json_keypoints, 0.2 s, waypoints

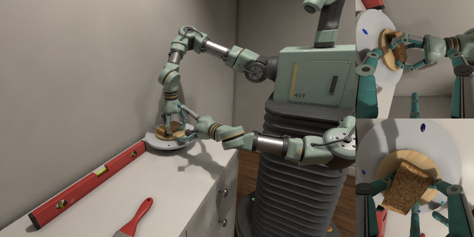R 329 -510 75, 1 -2 -100, 25 97 -2, 66, tips 0 -54 146, 28 19 145, -30 19 145. L 341 -417 137, -35 -93 -8, 31 -20 93, 142, tips 0 82 147, 71 -41 147, -71 -41 147. Camera 941 -25 471, -74 -54 -40, -56 82 -8
{"right": {"points": [327.9, -507.4, 194.6, 318.1, -551.5, 75.5, 339.3, -468.5, 73.9], "thumb": [0.0, -53.5, 146.4], "index": [27.7, 18.7, 145.3], "middle": [-30.2, 18.7, 145.4]}, "left": {"points": [382.4, -304.6, 146.9, 365.7, -432.8, 212.2, 315.6, -400.6, 61.4], "thumb": [0.0, 81.9, 146.6], "index": [71.2, -41.1, 146.5], "middle": [-71.1, -41.0, 146.5]}}

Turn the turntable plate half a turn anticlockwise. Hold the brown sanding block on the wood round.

{"right": {"points": [327.7, -507.8, 192.8, 319.8, -543.9, 73.4, 337.3, -475.7, 72.3], "thumb": [1.0, -33.3, 144.3], "index": [24.8, 4.8, 142.4], "middle": [-30.0, 7.5, 143.7]}, "left": {"points": [388.9, -305.8, 126.9, 372.7, -434.0, 192.2, 322.5, -402.0, 41.4], "thumb": [0.0, 82.0, 146.6], "index": [70.8, -41.3, 146.1]}}
